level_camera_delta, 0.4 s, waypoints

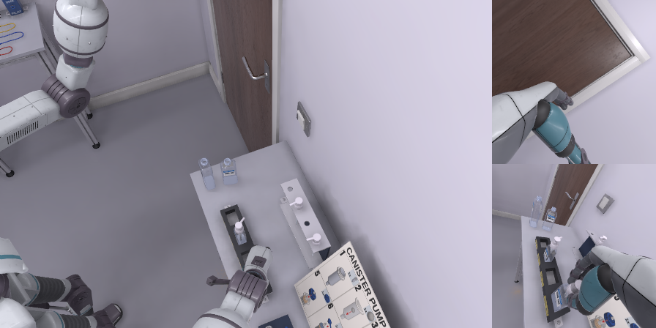R -29 1320 410, 0 100 -1, 37 1 93, 18, tips 21 38 153, 34 77 155, 9 76 154. L -186 689 976, 86 0 -52, -52 2 -85, 119, tips 21 14 152, 30 -130 154, 6 -130 154. Camera 1458, -4 86 51, 100 5 0

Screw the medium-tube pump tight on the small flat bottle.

R498500499501553499485t504514496i498491497m500495498 L500500500t500500500
